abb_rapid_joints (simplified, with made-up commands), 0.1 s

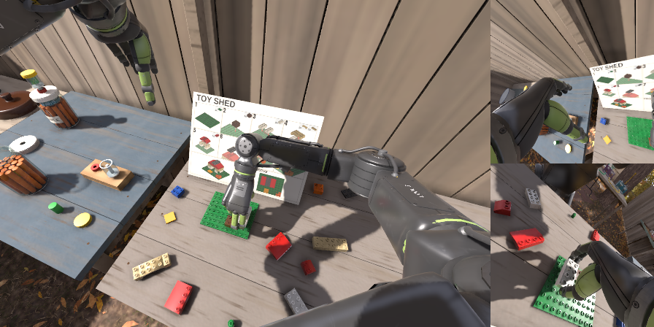R joints 57 29 -76 82 99 -88 -98, 386 -93 54, 0 1 -100, -83 55 0, 57, tips 15 7 125, 24 79 125, 7 79 125, -10 43 56, -22 41 51. L joints 104 24 -74 94 -111 97 -114, 528 56 431, 0 0 -100, -100 0 0, 96, tips 15 12 123, 21 -106 124, 4 -106 125, -13 -107 122, -28 -104 102. Torso joints 429. Base. Camera 98 -21 654, 62 -17 -77, -26 -96 0
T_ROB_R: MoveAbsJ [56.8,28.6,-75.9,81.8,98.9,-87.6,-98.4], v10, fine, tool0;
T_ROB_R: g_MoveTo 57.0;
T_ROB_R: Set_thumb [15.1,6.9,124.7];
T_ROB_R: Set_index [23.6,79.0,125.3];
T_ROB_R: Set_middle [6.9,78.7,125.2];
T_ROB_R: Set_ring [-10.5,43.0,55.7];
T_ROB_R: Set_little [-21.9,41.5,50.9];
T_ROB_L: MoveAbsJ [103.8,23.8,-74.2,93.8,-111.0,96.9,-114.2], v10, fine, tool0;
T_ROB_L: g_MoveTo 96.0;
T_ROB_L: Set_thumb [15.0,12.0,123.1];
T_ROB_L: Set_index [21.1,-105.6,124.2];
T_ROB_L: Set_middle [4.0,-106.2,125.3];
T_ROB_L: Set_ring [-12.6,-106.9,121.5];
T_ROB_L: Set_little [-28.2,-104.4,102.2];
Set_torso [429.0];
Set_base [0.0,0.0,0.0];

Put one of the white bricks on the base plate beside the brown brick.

T_ROB_R: MoveAbsJ [56.7,28.3,-76.2,81.6,98.6,-87.8,-99.2], v20, fine, tool0;
T_ROB_R: g_MoveTo 42.5;
T_ROB_R: Set_thumb [18.9,54.2,112.5];
T_ROB_R: Set_index [21.4,55.2,120.2];
T_ROB_R: Set_middle [5.3,55.0,118.0];
T_ROB_R: Set_ring [-10.2,42.4,55.8];
T_ROB_R: Set_little [-21.3,41.0,51.7];
Set_base [-0.1,0.1,0.0];
